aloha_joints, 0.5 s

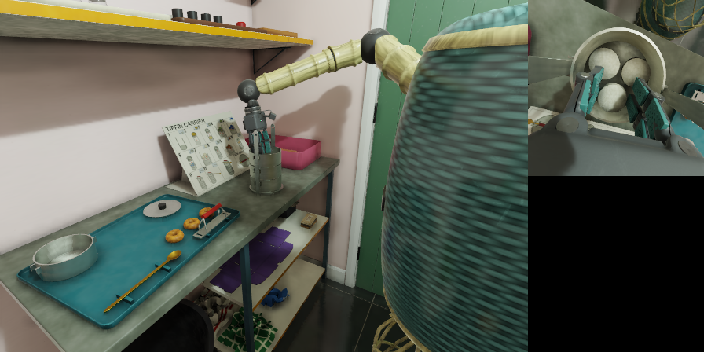R joints 130 58 39 102 -66 -82 33, 675 -441 156, -21 2 -98, 6 100 1, 50. Torso joints 608. Base. Camera 192 504 471, 42 -83 -37, -90 -44 -3
[2.276, 1.017, 0.673, 1.772, -1.144, -1.424, 0.571, 0.44, 0.608, 0.000, 0.000, 0.000]

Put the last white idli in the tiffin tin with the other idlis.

[2.266, 1.017, 0.666, 1.774, -1.150, -1.405, 0.570, 0.48, 0.608, 0.000, 0.000, 0.000]
